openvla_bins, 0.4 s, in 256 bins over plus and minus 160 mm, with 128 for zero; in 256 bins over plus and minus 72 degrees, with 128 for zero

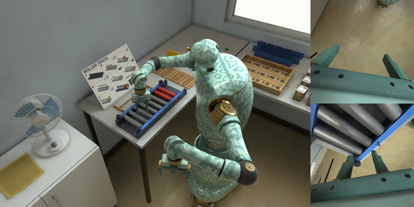R -78 48 1524, 7 91 42, 98 -13 12, 46. L 88 324 1153, 4 72 69, 98 9 -15, 110. Base. Camera 1998, -5 -73 -69

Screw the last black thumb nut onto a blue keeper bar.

153 73 189 131 119 123 106 128 128 128 128 128 128 255 128 128 128
